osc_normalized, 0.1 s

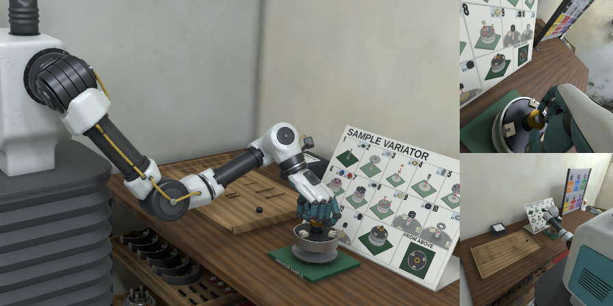R 521 -437 98, 1 -2 -100, 27 -96 2, 18, tips 15 24 106, 17 70 108, 7 43 72, -10 40 64, -21 39 58. Base. Camera -520 -1460 761, 57 76 -32, 81 -59 4

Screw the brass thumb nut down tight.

[0.003, 0.000, -0.001, -0.005, -0.004, 0.050, 0.63, -0.003, -0.024, 0.001, -0.001, 0.009, -0.004, 0.000, 0.000, 0.000, 0.000, 0.000, 0.000, 0.000, 0.000, 0.000, 0.000, 0.000, 0.000]
